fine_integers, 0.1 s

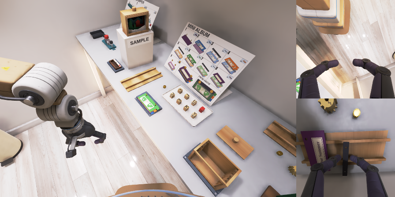R 279 -684 42, 0 0 -100, 89 45 0, 22, tips 0 -20 147, 0 19 147. L 298 200 96, 0 0 -100, -8 100 0, 32, tips 0 24 130, 0 -24 131. Base. Camera 93 -7 604, 63 -3 -77, -5 -100 0
27917,-68430,4154,-16411,-26764,-22,2179,0,-1966,14652,0,1873,14670,29800,20045,9640,-1280,31384,-53,3183,0,2443,13024,0,-2400,13051,0,0,0

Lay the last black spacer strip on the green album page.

27917,-68376,3944,-16410,-26763,-24,2166,0,-2020,14653,0,1866,14674,29803,20045,9638,-1280,31390,-78,3199,0,2473,13067,0,-2393,12996,-15,-19,1
